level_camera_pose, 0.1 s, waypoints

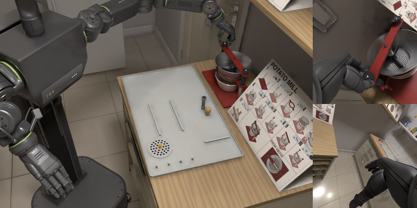R -254 693 431, 0 100 0, 84 0 -54, 81, tips 13 -10 103, 18 89 104, 3 90 105, -11 90 102, -24 88 86. L 328 829 1247, 1 100 0, -98 0 21, 20, tips 16 -21 104, 16 -55 106, 2 -52 105, -10 -47 102, -23 -50 92. Base. Camera 1012, 0 70 71, 100 0 0
R437673358500600500584500446081t500500500i500500500m500500500r500500500l500500500 L582707562501600500402500521020t500500500i500500500m500500500r500500500l500500500 B500500500

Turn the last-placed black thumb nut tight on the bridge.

R437673357500600500584500446081 L582707561500600500404500528005t496472489i500520492m501506497r500499500
